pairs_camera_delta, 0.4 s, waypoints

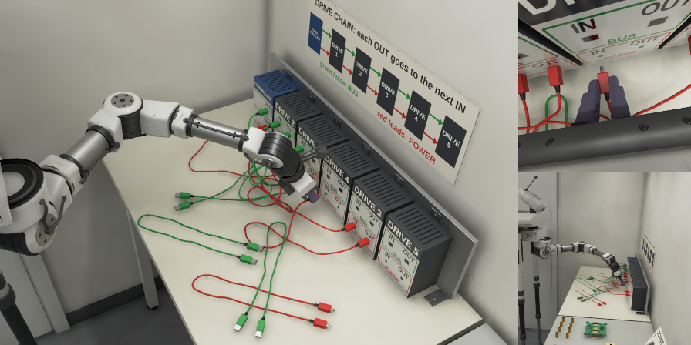R 134 57 1410, 44 48 76, 48 59 -65, 14. Base. Camera 1053, 1 -74 -68

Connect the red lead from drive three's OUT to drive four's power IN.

position x=+3 y=+0 z=+2 rotation rx=+0.1 ry=+0.2 rz=+0.0 grip=-14 | base forward=+0 left=+0 turn_left=+0.0
